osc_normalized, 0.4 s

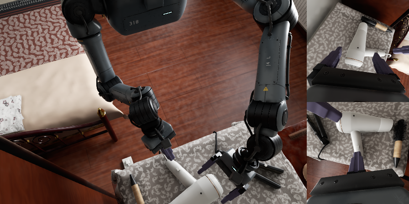R 566 -116 1346, 55 22 -81, 37 -93 0, 0. L 703 -28 1385, 17 -59 -79, -96 -28 0, 94. Base. Camera 725 -226 2148, -41 14 -90, 35 94 -1

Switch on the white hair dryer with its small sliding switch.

[0.004, 0.002, -0.022, 0.000, 0.000, 0.000, 1.00, 0.012, -0.039, -0.060, 0.000, 0.000, 0.000, -1.00, -0.002, 0.000, 0.000]
